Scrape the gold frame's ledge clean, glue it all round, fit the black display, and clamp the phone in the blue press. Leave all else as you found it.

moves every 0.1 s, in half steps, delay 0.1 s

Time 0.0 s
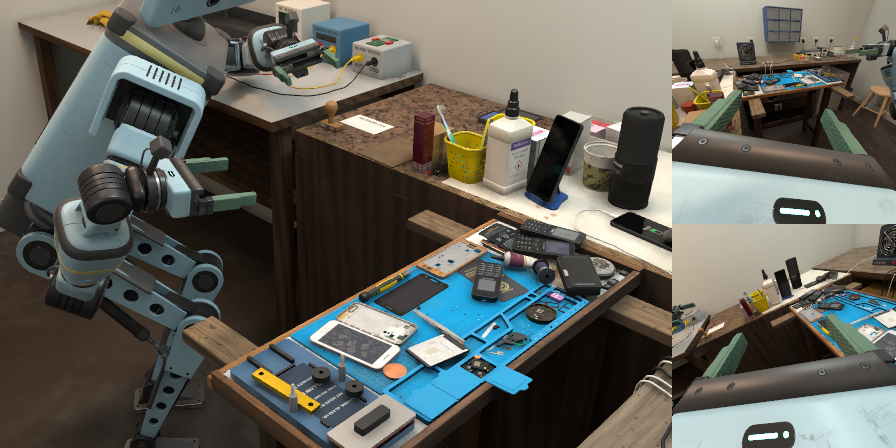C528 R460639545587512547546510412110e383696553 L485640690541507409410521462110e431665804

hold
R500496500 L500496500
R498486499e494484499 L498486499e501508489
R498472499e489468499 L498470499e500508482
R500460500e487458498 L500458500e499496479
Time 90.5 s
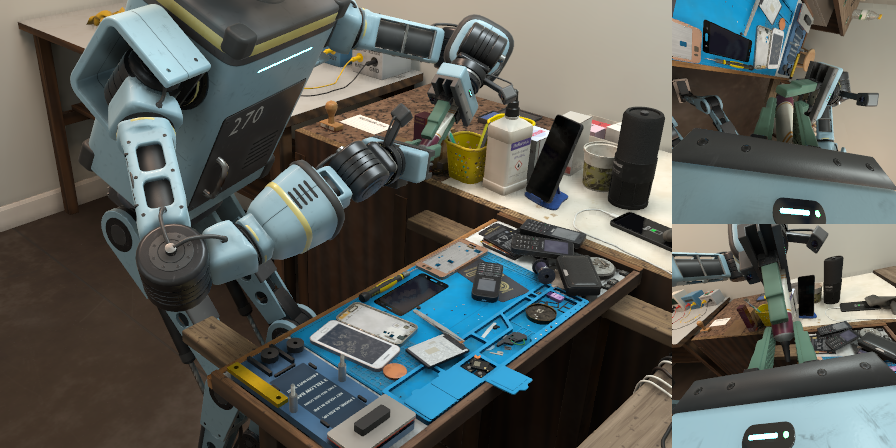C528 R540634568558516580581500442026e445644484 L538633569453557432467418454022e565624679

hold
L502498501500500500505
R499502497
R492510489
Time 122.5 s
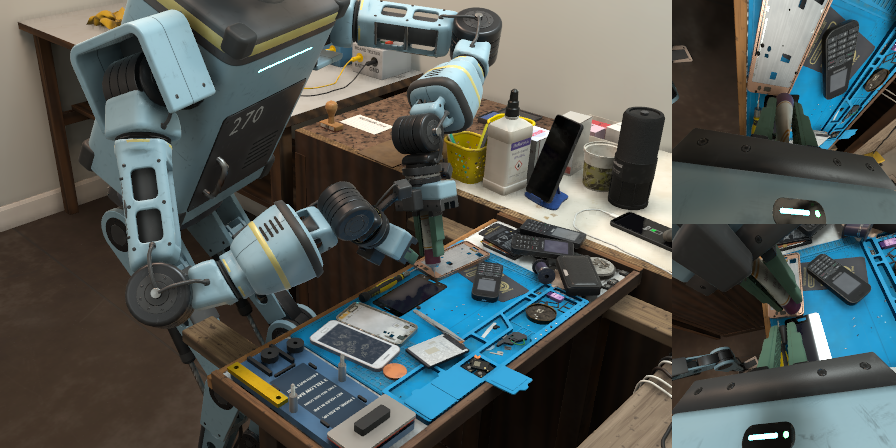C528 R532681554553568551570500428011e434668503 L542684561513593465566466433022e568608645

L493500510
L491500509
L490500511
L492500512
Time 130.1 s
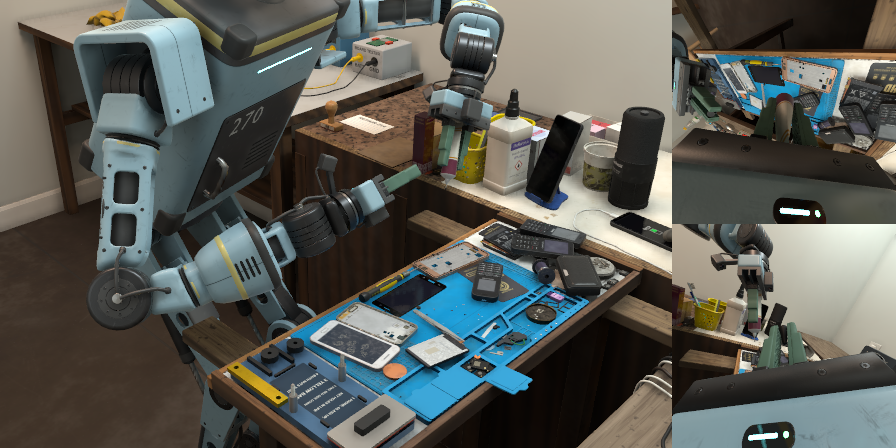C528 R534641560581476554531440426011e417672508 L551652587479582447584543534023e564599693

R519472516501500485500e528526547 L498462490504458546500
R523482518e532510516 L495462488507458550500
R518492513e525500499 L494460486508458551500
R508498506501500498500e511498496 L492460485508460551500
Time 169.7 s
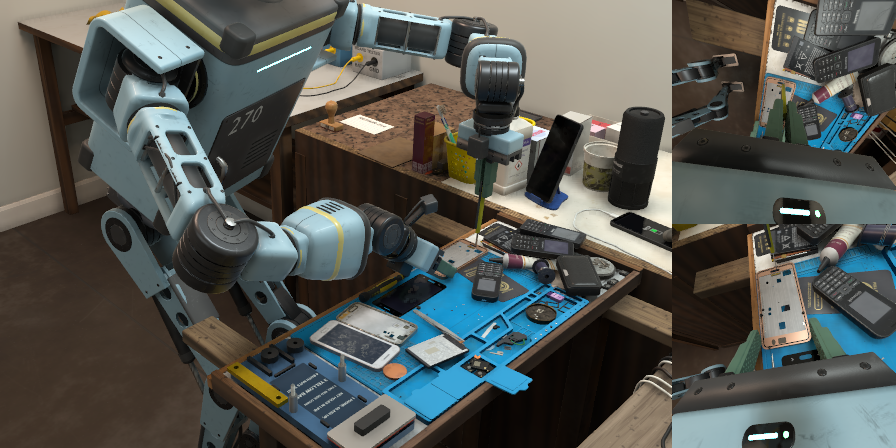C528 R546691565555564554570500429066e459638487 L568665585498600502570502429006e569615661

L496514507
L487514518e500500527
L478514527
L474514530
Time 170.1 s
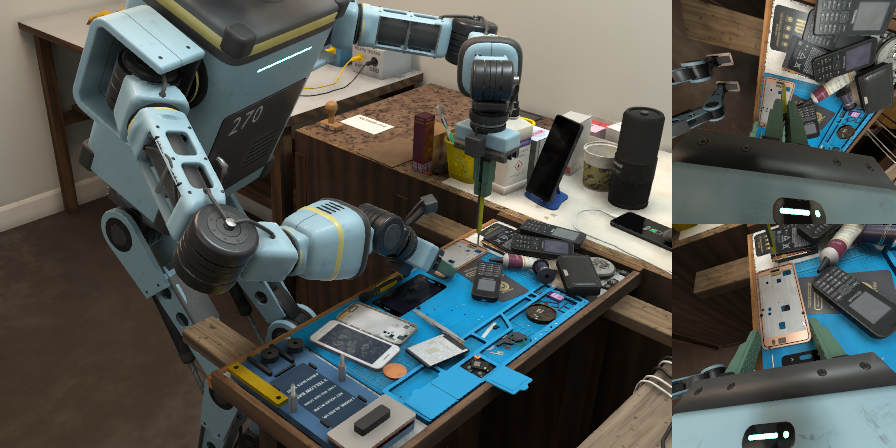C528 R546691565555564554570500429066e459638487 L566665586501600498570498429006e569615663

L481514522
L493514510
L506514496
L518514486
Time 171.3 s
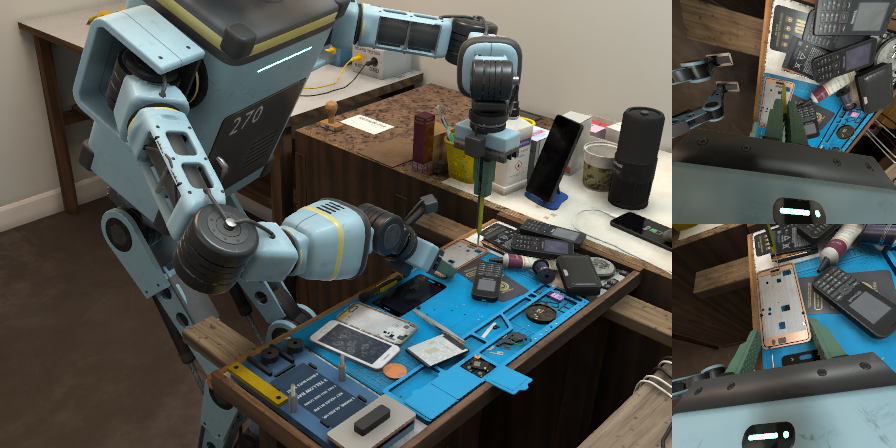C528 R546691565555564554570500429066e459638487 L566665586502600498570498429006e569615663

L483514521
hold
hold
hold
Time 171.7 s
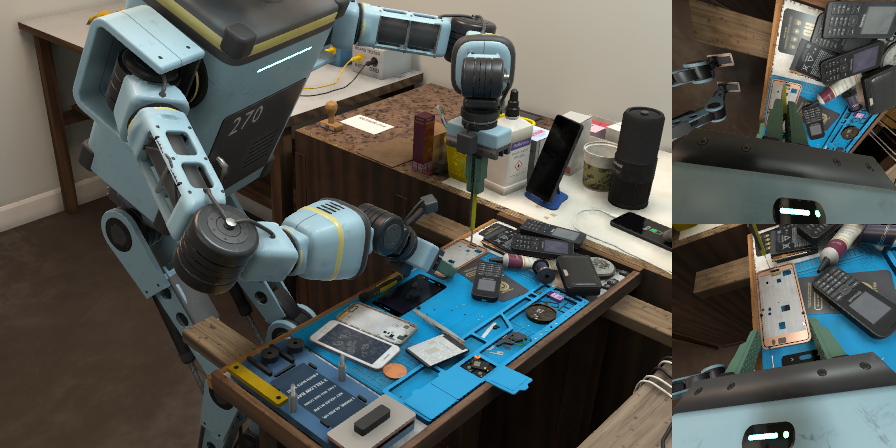C528 R546691565555564554570500429066e459638487 L564665589502600498570497429006e569615666

L495496506
L496476507
L499448511502492501500
L496434518500482500500e504464515
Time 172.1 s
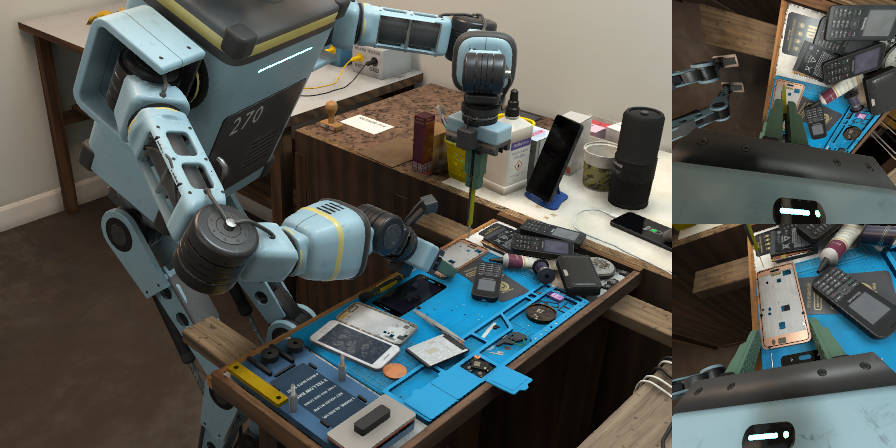C528 R546691565555563554570500429066e459638487 L563662590500600500571500429006e569614666

L493446528500472500500e502468528
R498502499499500502515 L494466535500464500500
L493478541502458501500
L491478547499454502500
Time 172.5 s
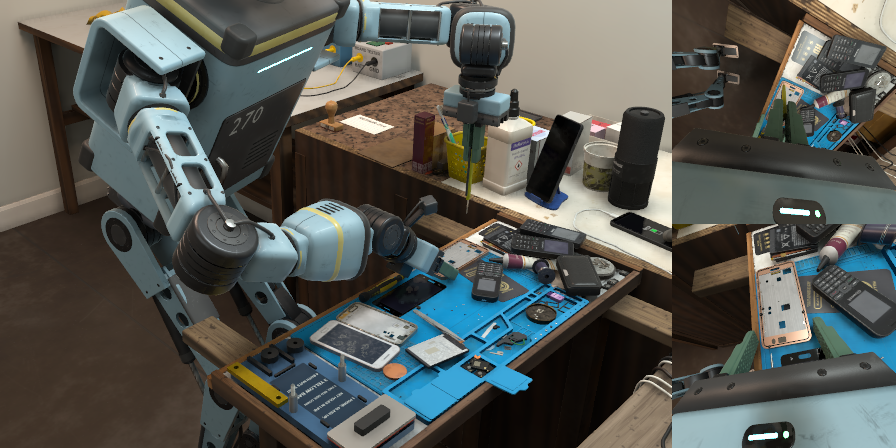C528 R546692564555564554570500429081e459638487 L562651596501600500585500447006e569608671

R501500503 L489476555499446502500
R499498502 L487474563500440500500
R496484498 L487474567502436501500
R493466492 L487472567502434501500
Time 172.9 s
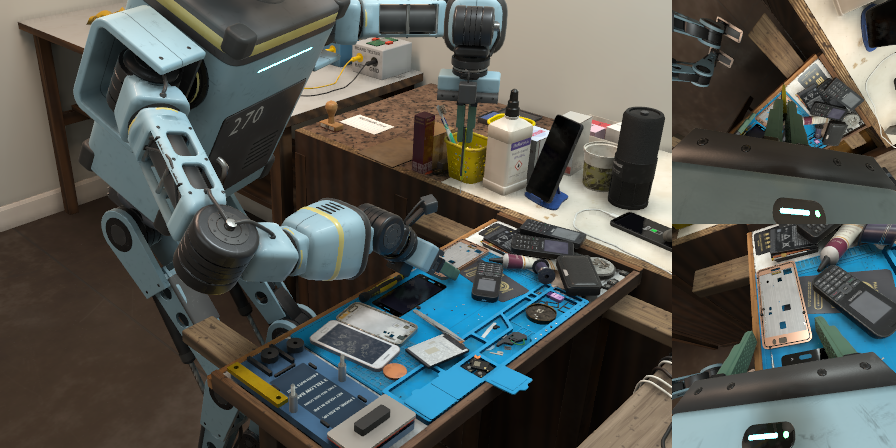C528 R546691565555564554570500429081e459638487 L560646609500600500599500486006e568607682

R491452491e494470484 L487472567500432500500e477478565
R495446491499504502492 L487472567500432500500
R513454495496516507500 L491470573499432502500
R532470502495528511488 L497470579497434505500
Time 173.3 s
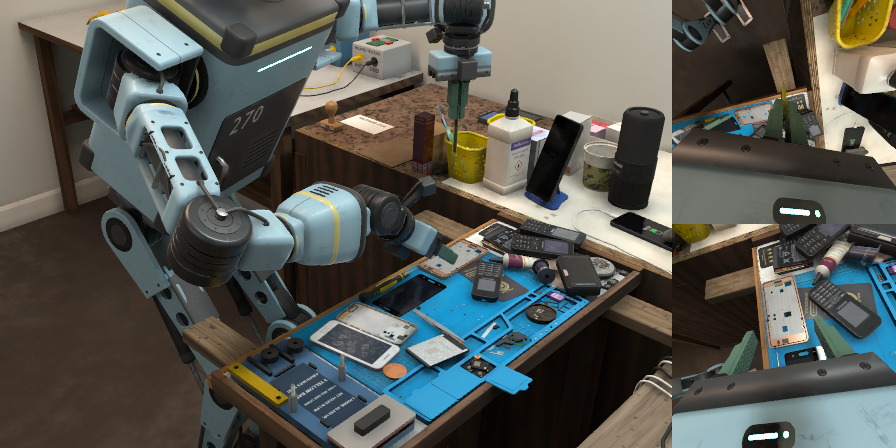C528 R545681563556565552568500427073e457633484 L557640623500600500594500535006e563603696

R545484509497532512500 L511472583496442509500
R548492510495534511492 L522472587493454510500
R549494509495536511500 L536474585489468513500
R547494508495536511493e553506542 L548476584485480513500
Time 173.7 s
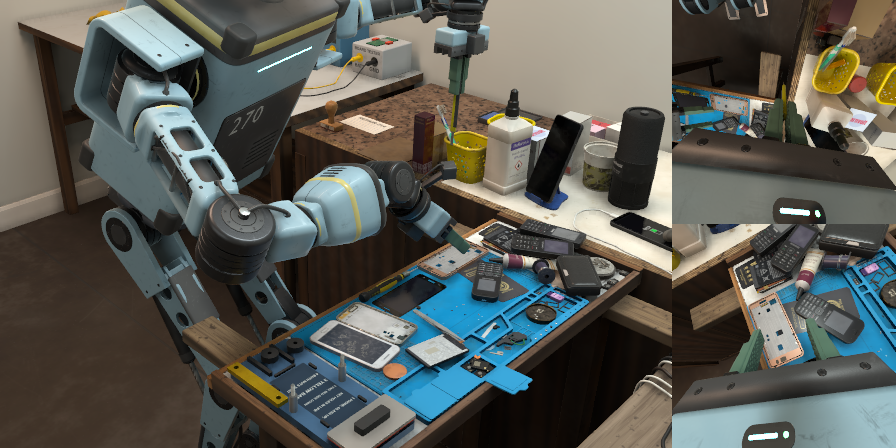C528 R555677564560571535548502413059e465635489 L560633641495600495572507569006e552601715

R547496508495534511500e554500544 L555480583484488514500
R547494509493534510492e554498549 L559486580483492516500
R545494509493534510500e555496551 L561504576480494517500
R545498509495534511495e553494555 L560522574480494519500
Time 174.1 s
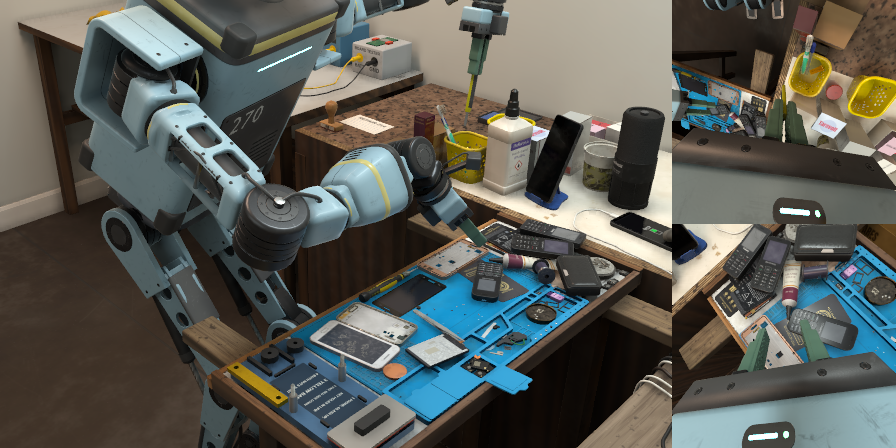C528 R565676566561577517524502403044e477636499 L572630658484597481564525573006e539600727

R543510508496530509500 L559536571480492519500
R541524507496526507500 L559542567480492519500
R527536504497516505500 L552552561480492519500
R515534501 L543558548480494517500
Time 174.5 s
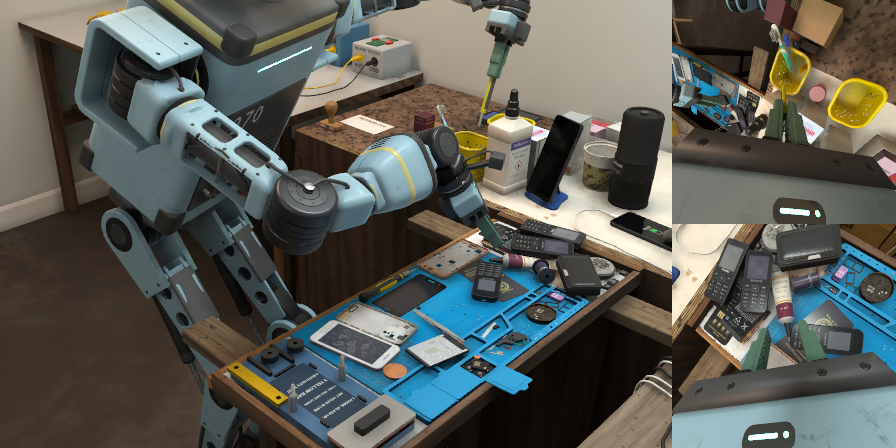C528 R573679568558582502503501400039e486636511 L585638673471589465555545570006e535601731

R507522499 L515566514488496510500
R502508501 L489572481496498503500
L473574464
L472572462
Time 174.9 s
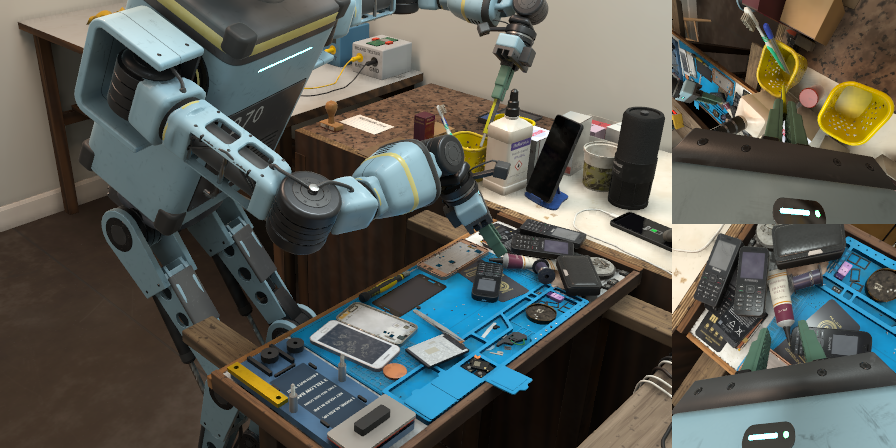C528 R575683568558582501502500400039e487638514 L587652675467584458550554568006e535602730

L477562469
L483548476
L487534480
L489526486500500500513
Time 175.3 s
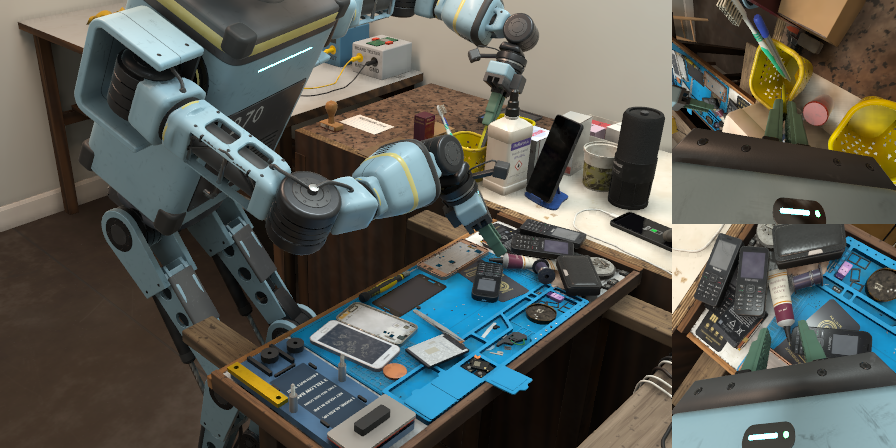C528 R575683568558582501502500400039e487638513 L582664668467584457550554568006e535604730

L493516492
hold
hold
hold
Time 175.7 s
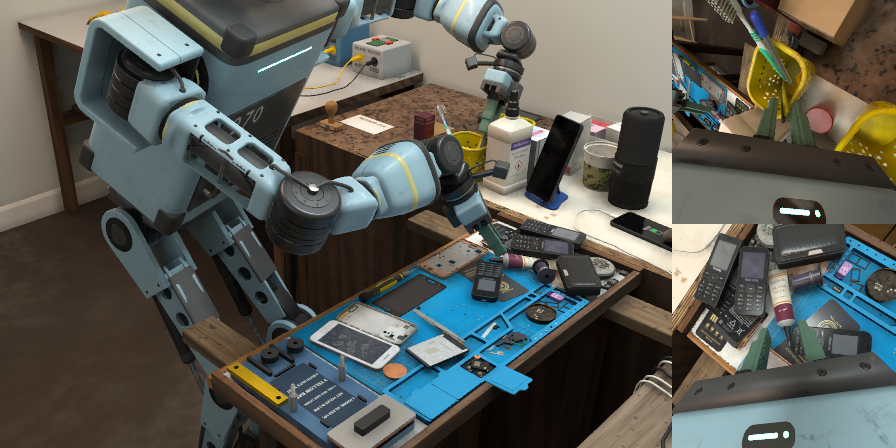C528 R575683568558582501502500400039e487638513 L581667667467584458550554568019e536604730

hold
R507514499 L505486507
R514526498500498500500 L511474514
R519532498 L515462519
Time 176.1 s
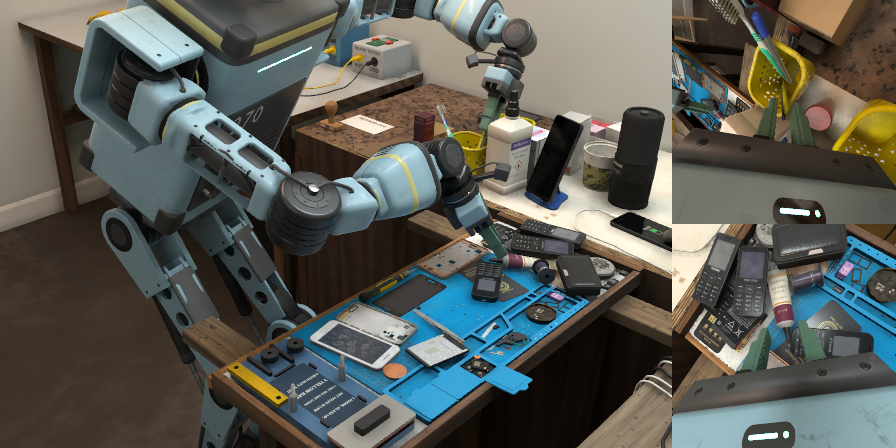C528 R576685567557582502503500400039e487638514 L582665668467584457550554568019e535604730

R521532499501498498500 L518452522498502499504
R518530500 L522438528494510495500
R513522500500498500497 L523426531491520491507
R507512499 L524420532487526489500
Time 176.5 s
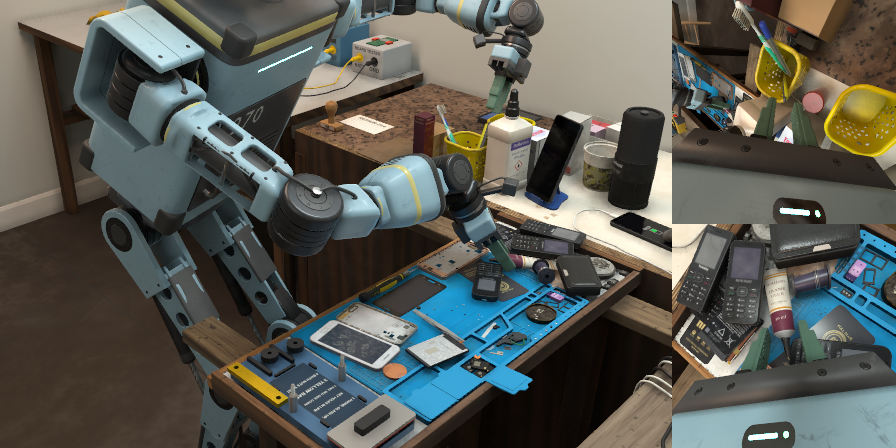C528 R580691567558581503504500400039e488640517 L586654673467584457554555564026e535603731

R503504499500500500497 L526418533486526488503
R500500500500500500497 L524422532487524489500
R500500500500500500497 L520432528489522490500
R500500500500500500497 L517448520490518493500
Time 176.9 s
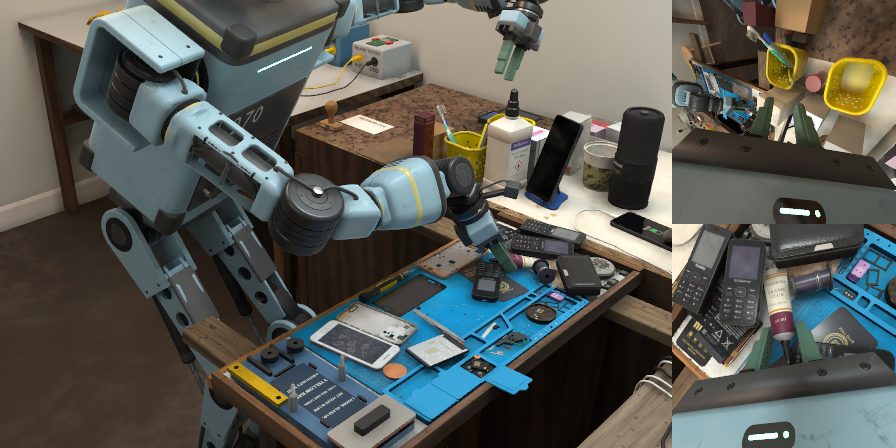C528 R580692567558582503505500400032e488641518 L591636680465582455569555547029e537602729

R501500498500500500497 L512466512494512495500
R501500498500500500497 L506484505
R501500498500500500497 L501496503
R500500500500500500497
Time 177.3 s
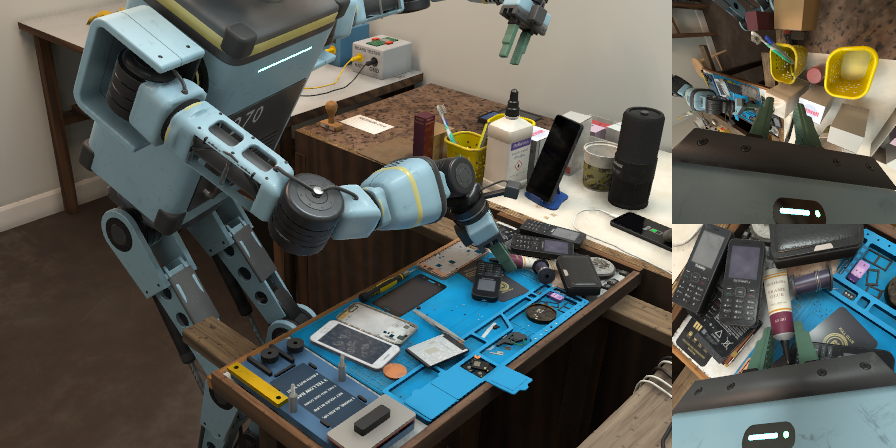C528 R580692567558582503505500400027e488641518 L593630683465582454574554540029e540602727

hold
R500500500500502500497 L499500497500502500500
R498496499499502506500 L495496488496506498500
R497490501498500513497 L486490478492512494500
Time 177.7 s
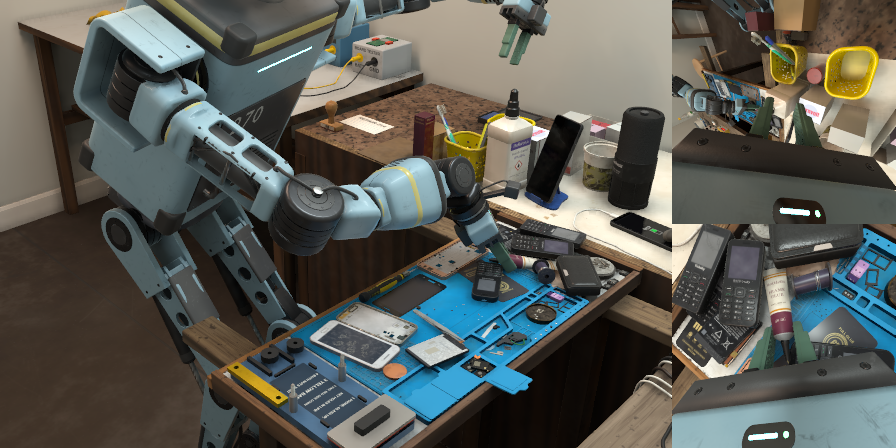C528 R580692567557582503504500400025e488641518 L593630682464582454575554539029e540602727

R496484500499500515500 L475480461488520488500
R488482501499500515497 L466472443484526483500
R472480498499500511500 L456466430478534481500
R457478497 L452464421477538480500
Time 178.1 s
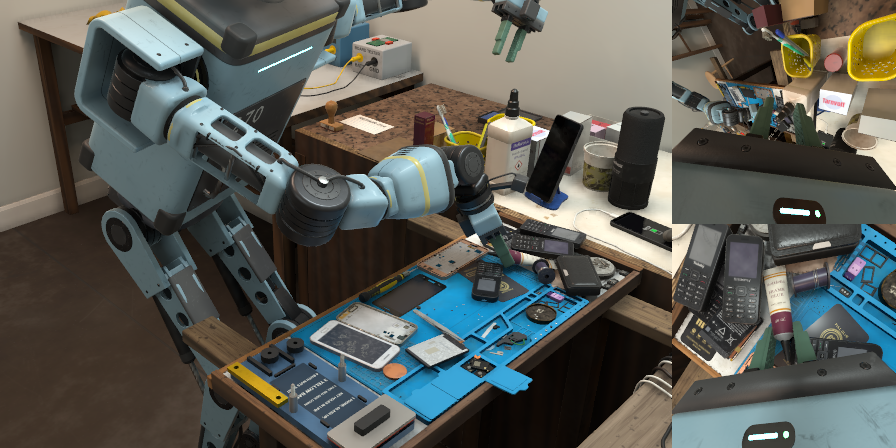C528 R578689567548588502504500400025e491637519 L587626673465580452585549521029e538601728

R457464497500500500497 L449462417476540477500
R465446499501498498500 L450460415474542476500
R471432499503494495500 L450462415473542478500
R474428498507488490500 L452464416474542476504
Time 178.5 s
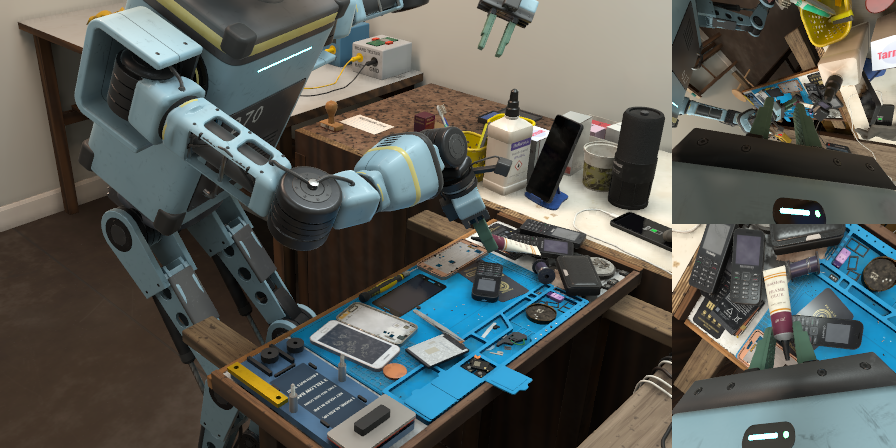C528 R570680567549587503505500400025e488635513 L576617655463577449593534485029e539601728

R472438498511482483500 L455470415471544473500
R472450498513478478500 L457474410468548471503e530500475
R470460498514474476500 L462482410467548468500
R470460498515474474500 L467488413466548465504
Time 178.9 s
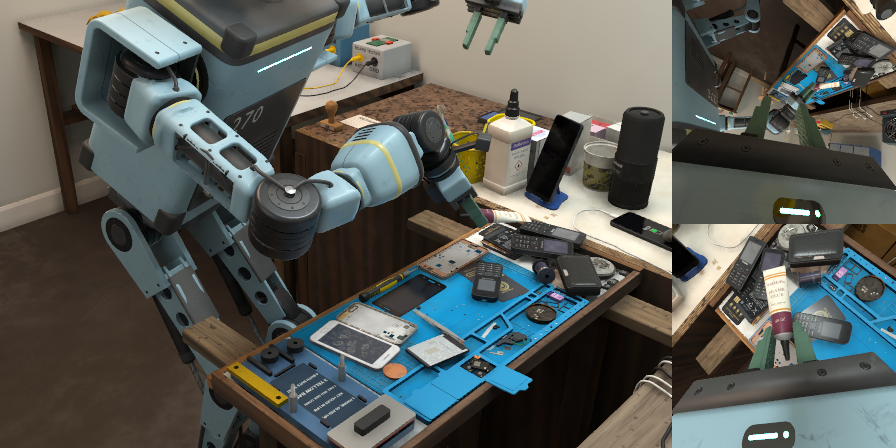C528 R564667566559579517519506402025e481633502 L566611636460574445586508449036e544601723

R469462500515474474500 L471494414464548465500
R469462500515474474500 L474498416464548465503
R468460498515472474500e441498456 L475500419464548465500
R466460497515472474500e441492458 L475504419464546465500
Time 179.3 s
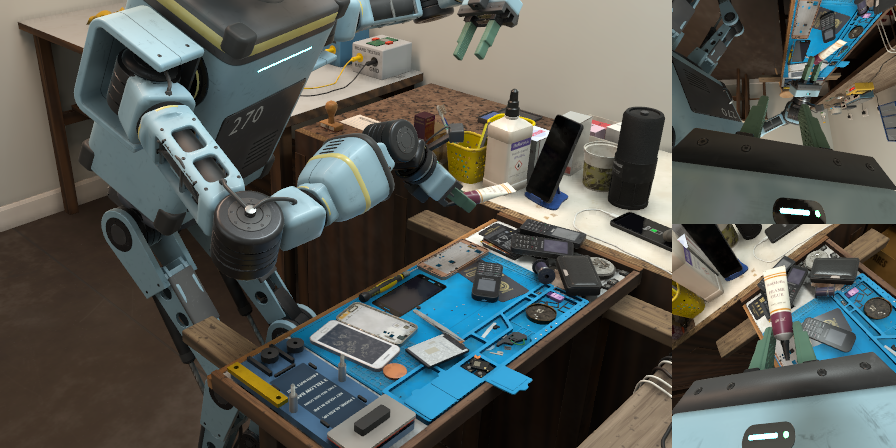C528 R557658566568564537540510409025e469635492 L560610618458569441559471425043e552604715

R465460499515474474500e442492463 L477508420464544465500
R464460500517474475500 L478514422463544462500
R465460499517474475500 L479522425463544462500
R466460497515474474500 L479526430463542462503e521530452
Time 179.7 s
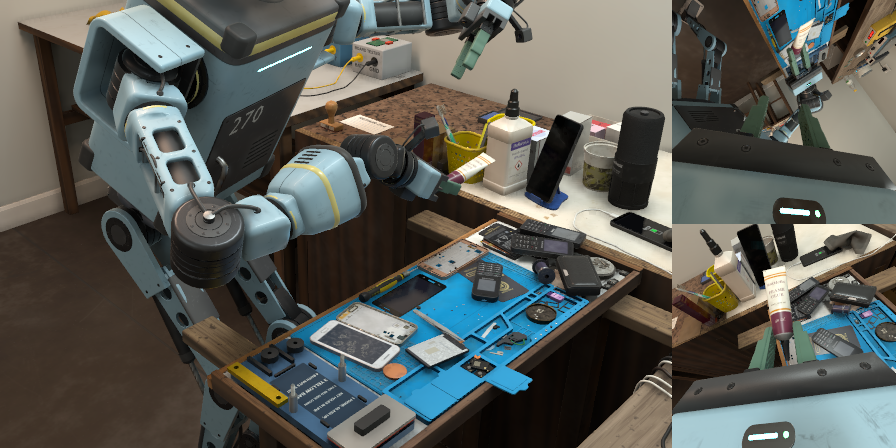C528 R549650566569545557559510420025e456633484 L555612601456564437520439423043e559609704

R468462498514476476500 L483526438468536466500e516526463
R470466498512478479500 L485524448472530471500
R471468499511478481500e472496489 L488522456477526475500
R475464501511478478500e470526501 L488518461477522478500
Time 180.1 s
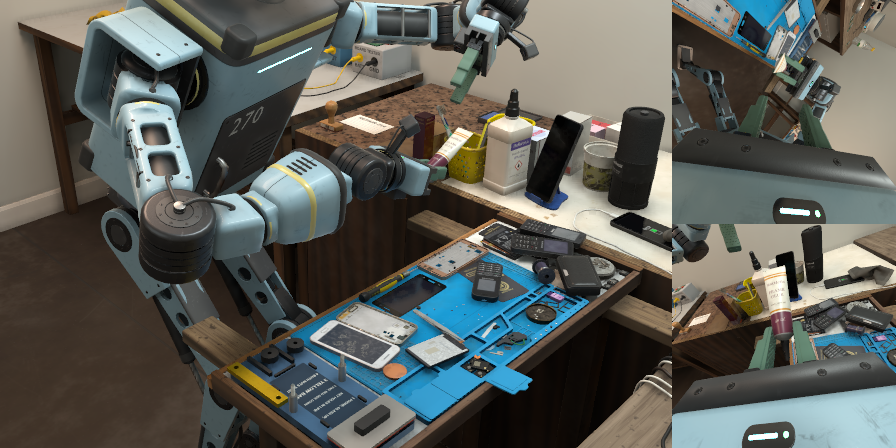C528 R542642565564528572574505432025e448628478 L551618588454560435485422439046e563615694

R478462505512480479500 L490518466482518482500
R491466513509488487500 L494512475486514487500
R504476520504494493500 L497508483491510491500
R506486514 L499504493
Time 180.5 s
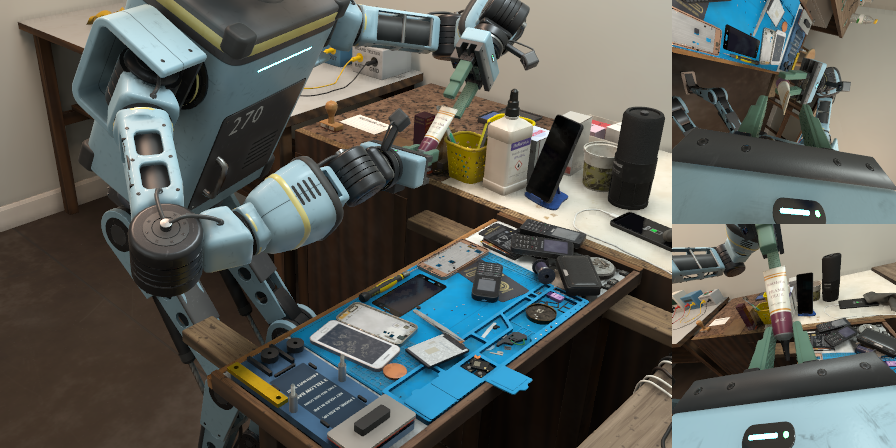C528 R539635567558516580581500441025e444634479 L549621581452558434468418452046e564619688

R502496505
hold
hold
L493508492503502499500
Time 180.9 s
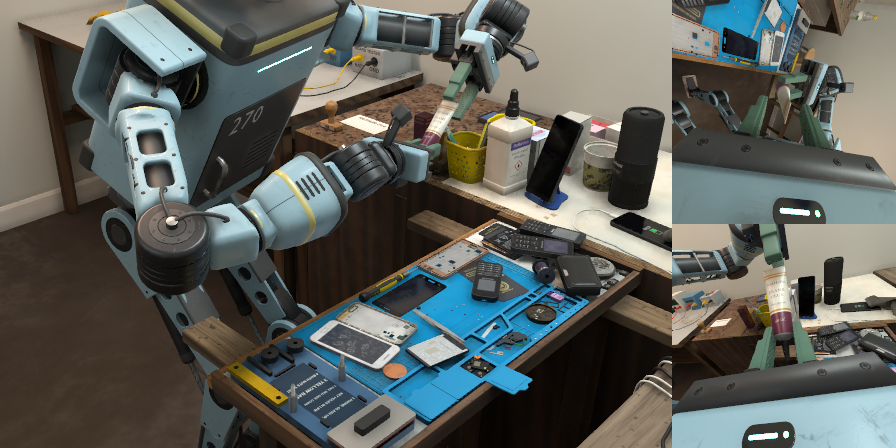C528 R540634568557515580581500442025e446633480 L549621581452557433467418453046e564620687

L484516483506502496500
L477522473508502497500
L475524470508504497500
L473530469506504496500
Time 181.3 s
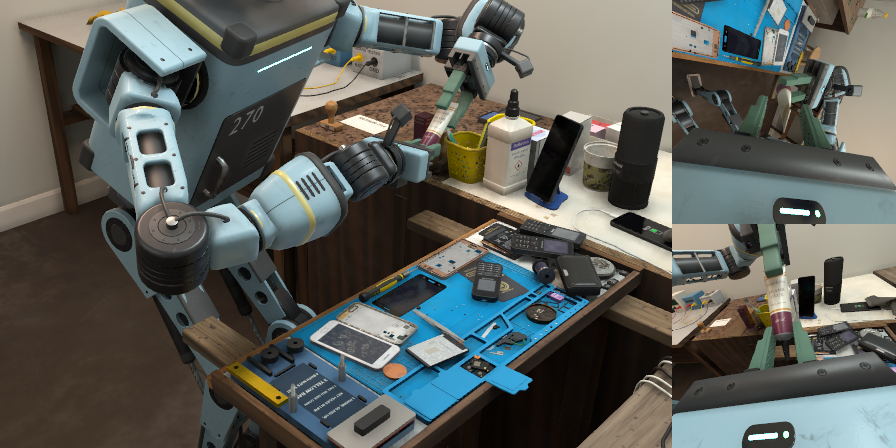C528 R540634568557515580581500442025e446633480 L545625577452561437465421450046e565620683

L473530469
L476528472502500501500
L483524476
L486518482
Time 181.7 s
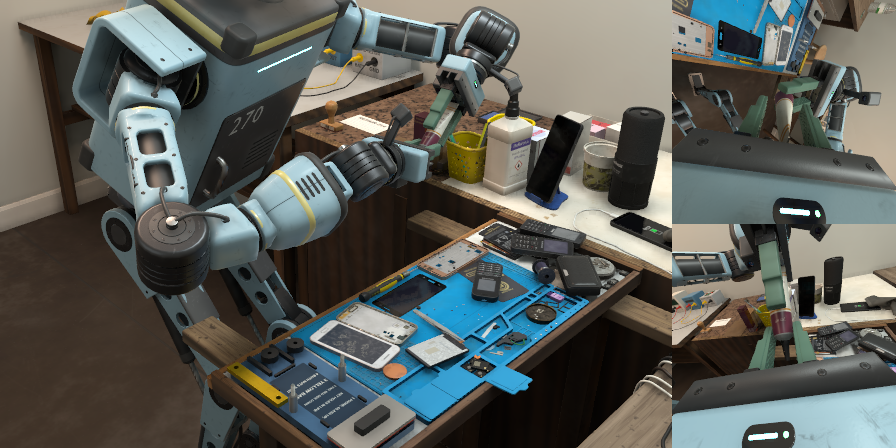C528 R540634568557515580581500442025e446633479 L540631570452563439463422449046e566623677

L490514488
L495506493
hold
hold
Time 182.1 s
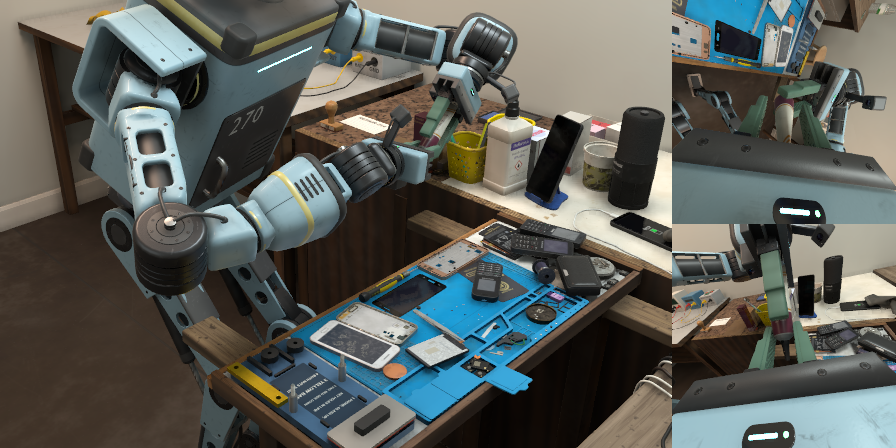C528 R540634568558516580581500442025e445633479 L539633568452563439463422449046e566624675

hold
L497502501e501492503
L499498502500500500496e502492505
L499498502
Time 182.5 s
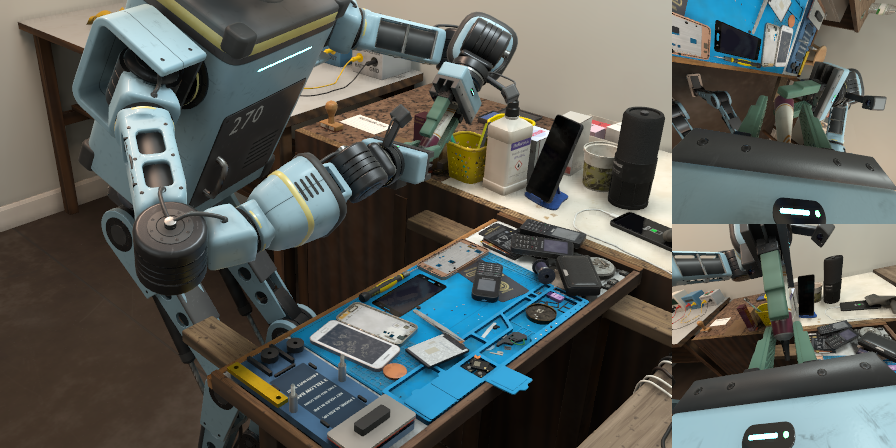C528 R540634568557516580581500442025e445633479 L539633569452563439463422449045e566624675

L499500502500500500496
hold
L500502500500502500496
hold
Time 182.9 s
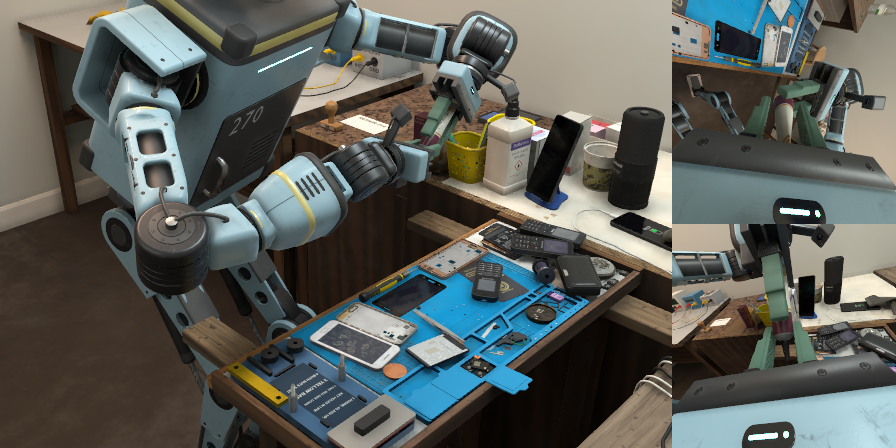C528 R540634568557516580581500442025e446633479 L539632569452563439463422449034e566623675

L498502499500500500496
hold
L498500499500500500496
hold
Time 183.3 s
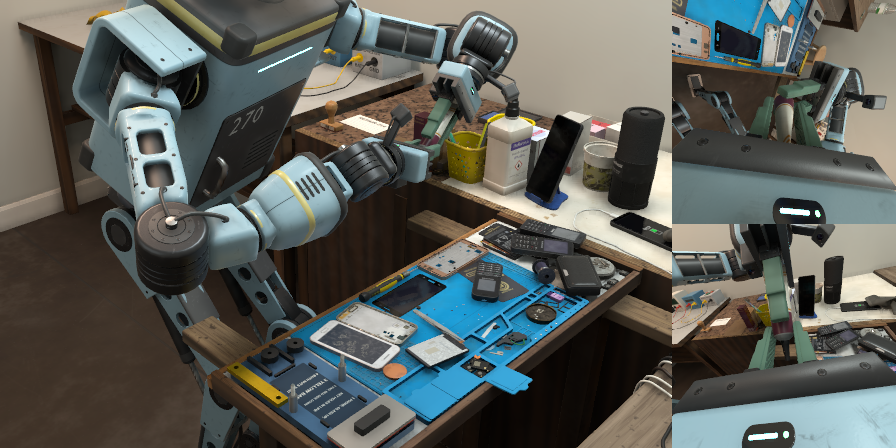C528 R540634568557516580581500442025e446633479 L539632569452563439463422449026e566623675

L500502500500500500496
hold
L500502500502500501496
hold
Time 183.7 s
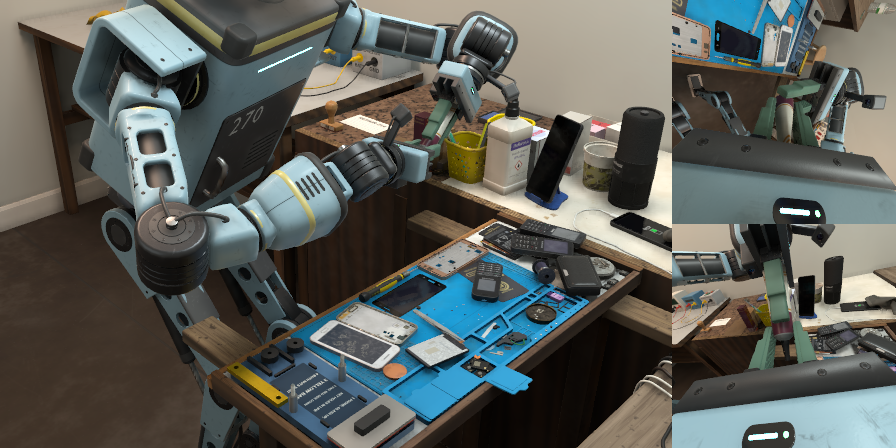C528 R540634568557516580581500442025e446633479 L539632569452563439463422449023e566623675

L498502499500500500496
hold
L498502499500500500505
hold
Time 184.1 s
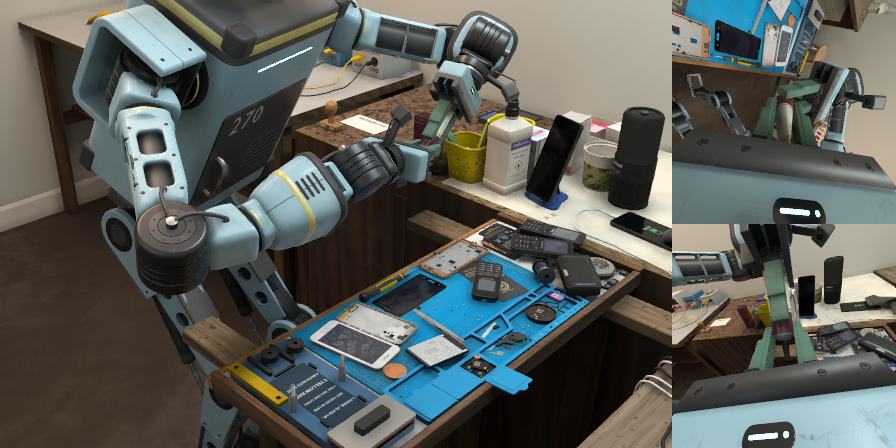C528 R540634568557516580581500442025e446633479 L539632569452563439463422449022e566623675

hold
R502498501500500500513
hold
hold
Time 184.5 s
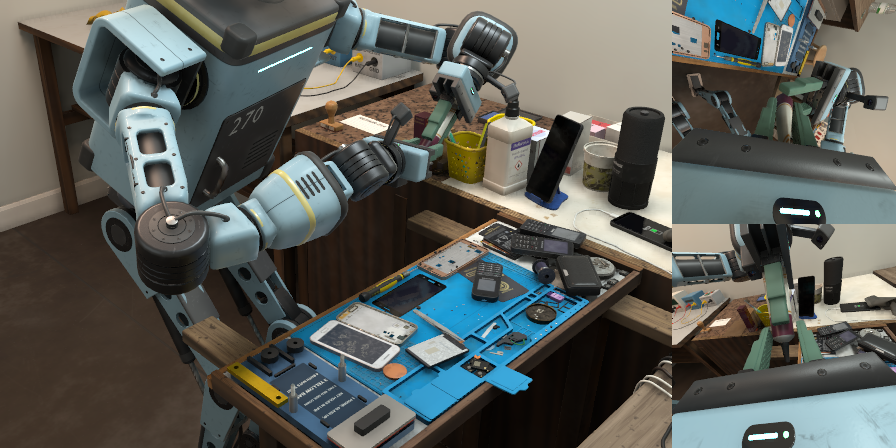C528 R540633568557516580581500442038e446633479 L539633569452563439463422449021e566623675

hold
R495508496
R487516485
R485520481507498504500
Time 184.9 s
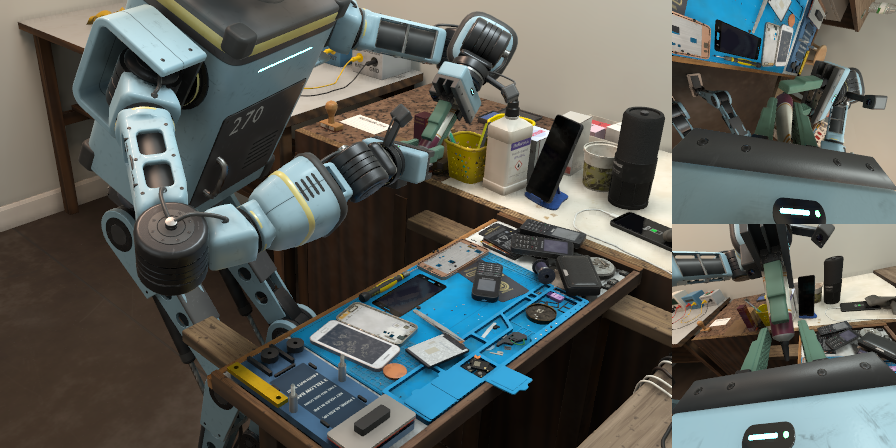C528 R539635567557516580581500442039e445634479 L539633569452563439463422449021e566623675

R486516487516494508500
R492510494524490510497
R495506497528488511500
R496504498531488513500
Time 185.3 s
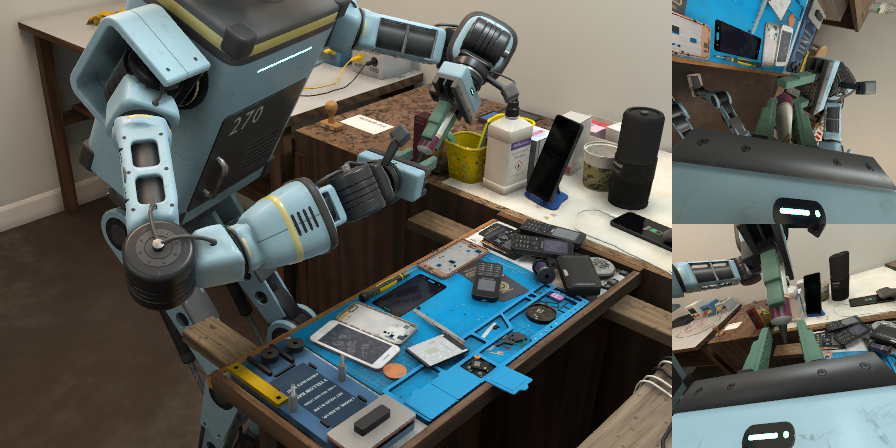C528 R537638565552508585584512447036e440642482 L539633569452563439463422449021e566623675

R496500498531488513500
R498500499531488513497
R497500501531486513500
R497500501535486515497
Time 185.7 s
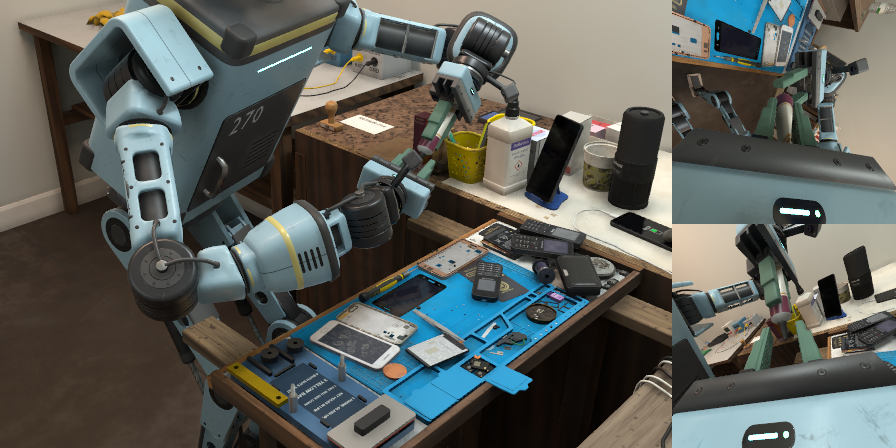C528 R536638564544492589586531460033e440652488 L539633569452563439463422449021e566623675

R498500499540484518500
R499500497540484518497
R499500497537486516500
R499500497528488511500
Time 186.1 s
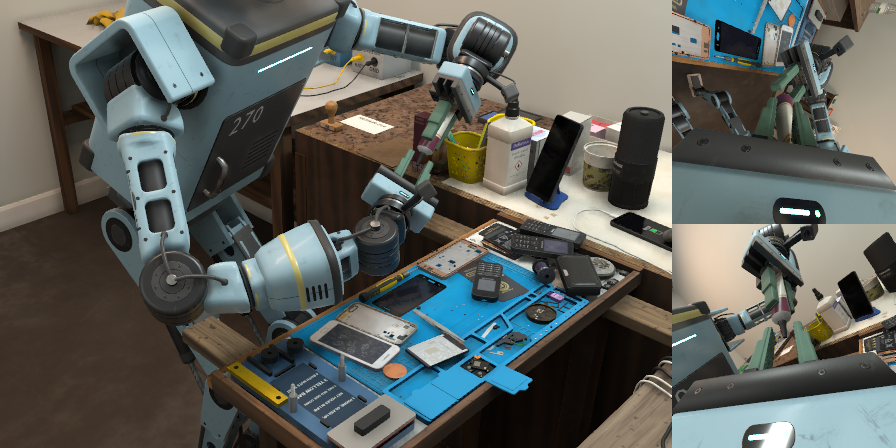C528 R536638564536471589585550482027e441660496 L539633569452563439463422449021e566623675

R498500499521492508500
R500500500512496503500
R500500500504498502500
hold
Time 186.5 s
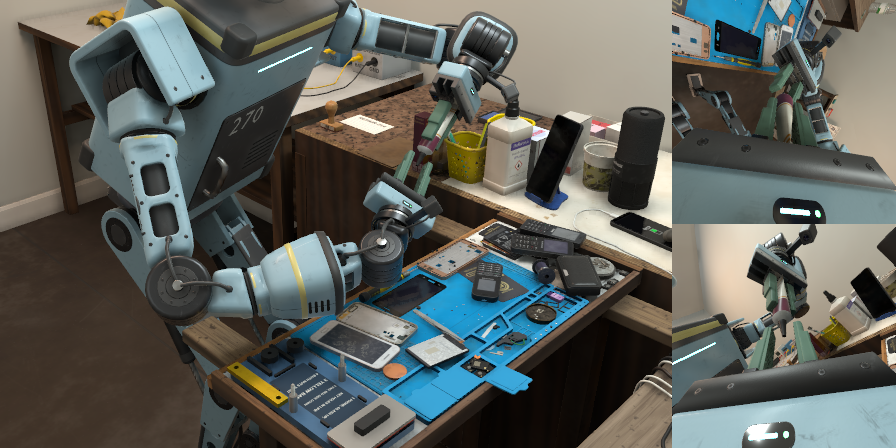C528 R535638564533461586583556493027e442664501 L539633569452563439463422449021e566623675

hold
hold
R503496504
R505494507499498502500
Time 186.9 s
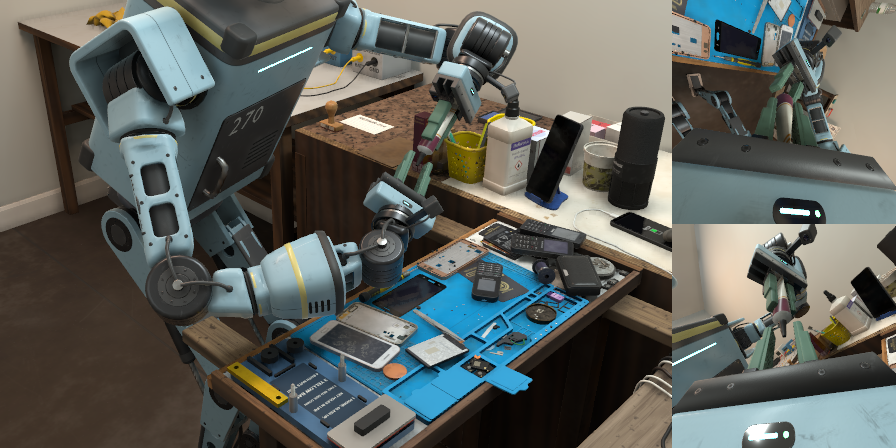C528 R535638564533462586582556493027e442664501 L539633569452563439463422449021e566623675

R505492509497498501500
R505494509
hold
hold
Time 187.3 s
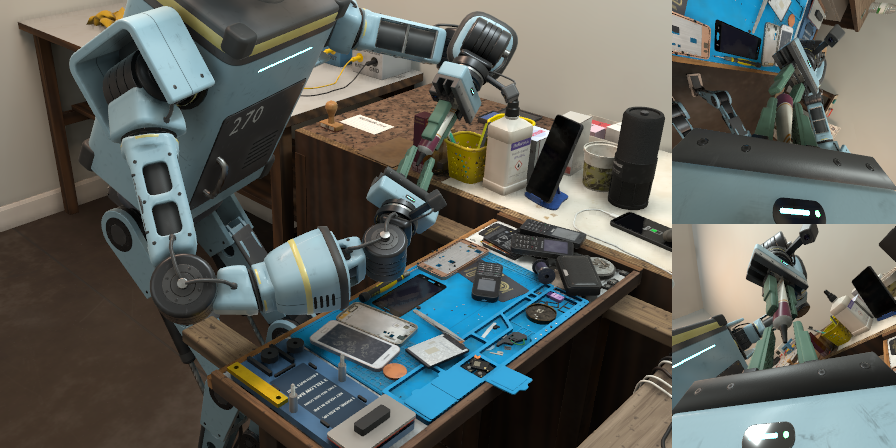C528 R536637565532463587582556493027e444663500 L539633569452563439463422449021e566623675

R500500500500500500496
hold
hold
R500500500500500500496
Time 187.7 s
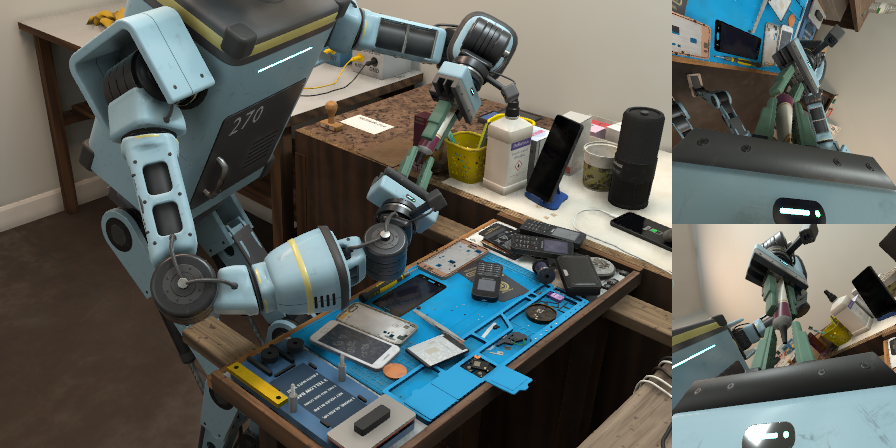C528 R536637566532463587582556493023e444663500 L539633569452563439463422449021e566623675

hold
R500500500500500500496
hold
R500500500500500500496
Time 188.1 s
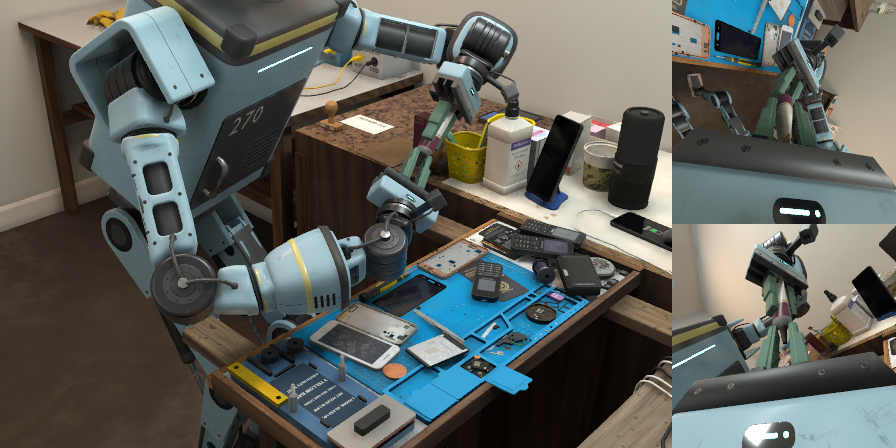C528 R536637566532463587582556493015e444663500 L539633569452563439463422449021e566623675

hold
R500500500500500500497
hold
hold
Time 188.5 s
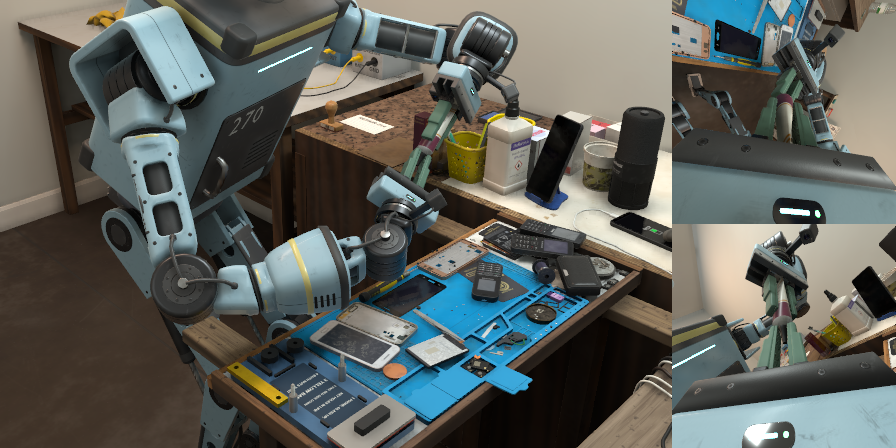C528 R536637566532463587582556493011e444663500 L539633569452563439463422449021e566623675

hold
hold
R500500500495506496500e497494492 L500500500511484514500
R500500500490512488500 L502500501524470529500
